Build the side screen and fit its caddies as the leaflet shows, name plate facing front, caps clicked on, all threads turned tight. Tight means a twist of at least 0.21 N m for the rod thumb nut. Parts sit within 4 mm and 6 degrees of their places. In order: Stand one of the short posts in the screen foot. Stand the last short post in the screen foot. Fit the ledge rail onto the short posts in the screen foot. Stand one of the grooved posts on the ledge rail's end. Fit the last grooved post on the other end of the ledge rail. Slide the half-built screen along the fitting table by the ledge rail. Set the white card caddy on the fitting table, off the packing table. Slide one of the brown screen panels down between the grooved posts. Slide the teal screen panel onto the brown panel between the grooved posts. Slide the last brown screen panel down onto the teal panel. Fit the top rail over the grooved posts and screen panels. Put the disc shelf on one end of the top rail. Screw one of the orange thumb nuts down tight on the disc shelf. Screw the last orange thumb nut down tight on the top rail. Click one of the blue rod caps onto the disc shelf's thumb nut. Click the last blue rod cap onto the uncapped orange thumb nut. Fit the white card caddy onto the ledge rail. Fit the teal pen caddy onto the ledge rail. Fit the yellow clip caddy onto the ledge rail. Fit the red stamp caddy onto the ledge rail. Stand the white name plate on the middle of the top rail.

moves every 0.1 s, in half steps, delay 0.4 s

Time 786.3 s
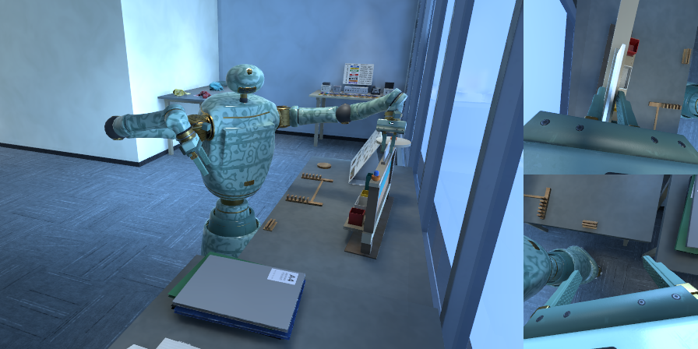C520 R454608560548588503507500400110e363577587 L633600601485593467410501543021e604577674

L501460509
L502446513
L490436517
L472436523
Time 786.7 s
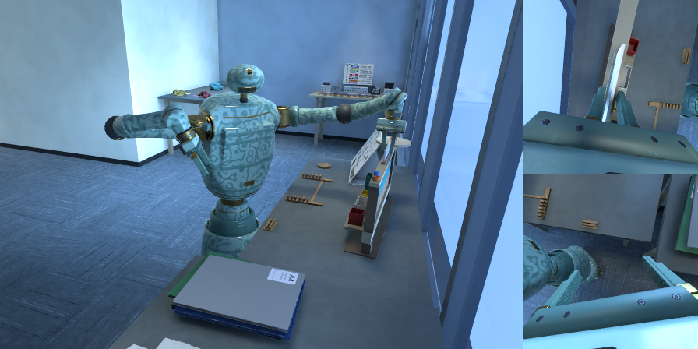C520 R454608560548588503507500400110e363578587 L634599601485593467410501543021e604576674

L450446529
L426462534
L407474536
L400480539
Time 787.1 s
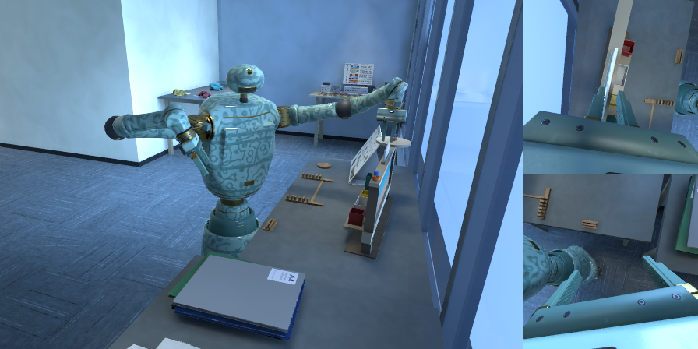C520 R454608560548588503507500400110e363577587 L631586605485593467410501543021e603569676

L404486535
L418488530
L442492523
L463496514
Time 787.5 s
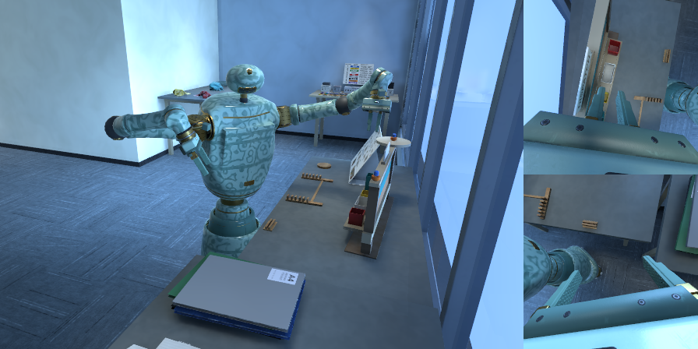C520 R454608560548588503507500400110e363577587 L616580611486593467410502543021e605568686

L480498507
hold
hold
hold
